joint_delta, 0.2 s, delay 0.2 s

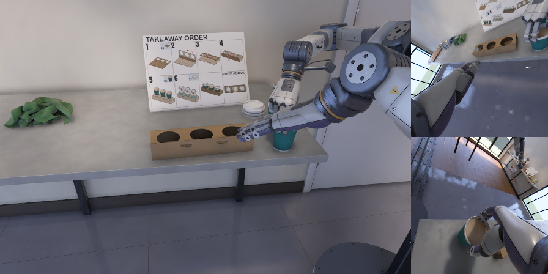R joints 41 79 -47 135 87 -55 -11, 375 -212 845, 0 0 -100, 46 89 0, 70, tips 15 5 124, 24 90 125, 6 90 125, -9 40 58, -21 40 53. L joints 89 53 -77 126 77 -69 34, 466 107 953, 0 0 -100, -75 66 0, 31, tips 56 -104 75, 27 -144 96, 5 -156 100, -18 -144 98, -40 -123 85. Torso joints 585. Base. Camera 640 563 1279, -2 -85 -52, -100 2 0

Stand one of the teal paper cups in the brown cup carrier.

R559499546507569433519485t501515500i499492500m500492499r499501497l500501499 L500500500500500500500499t499500500i500500500m500500500l500500500 B500500500
